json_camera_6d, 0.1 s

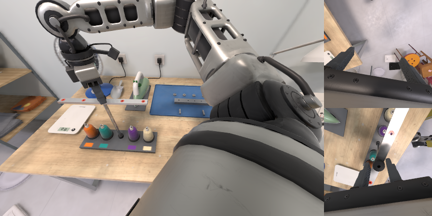R -212 -40 376, 0 71 71, 53 60 -60, 38. L -510 187 -9, 0 71 71, -63 55 -55, 110. Base. Head -51 45. Camera 521, 0 -71 -71
{"right": {"position": [-0.212, -0.040, 0.376], "rotation": [0.845, -0.378, 0.377, 0.534, 0.596, -0.600], "gripper": 0.038}, "left": {"position": [-0.510, 0.187, -0.009], "rotation": [0.776, 0.446, -0.445, -0.630, 0.550, -0.548], "gripper": 0.110}, "base": [0.000, 0.000, 0.000], "head": [-0.889, 0.787]}

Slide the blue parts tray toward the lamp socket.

{"right": {"position": [-0.212, -0.056, 0.359], "rotation": [0.844, -0.380, 0.379, 0.537, 0.596, -0.597], "gripper": 0.038}, "left": {"position": [-0.510, 0.187, -0.009], "rotation": [0.776, 0.446, -0.445, -0.630, 0.550, -0.548], "gripper": 0.110}, "base": [0.000, 0.000, 0.000], "head": [-0.889, 0.787]}
